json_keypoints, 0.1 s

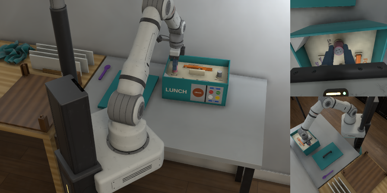R 549 354 133, 0 0 -100, 72 70 0, 22. Base. Camera -426 -898 1177, 42 67 -62, 84 -54 -1
{"arm": {"points": [549.3, 354.0, 253.1, 534.1, 338.9, 133.1, 564.5, 368.5, 133.1]}, "base": [0.0, 0.0, 0.000]}

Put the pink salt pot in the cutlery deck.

{"arm": {"points": [549.4, 354.0, 248.8, 537.7, 342.4, 128.9, 561.2, 365.2, 128.8]}, "base": [0.2, 0.0, 0.000]}
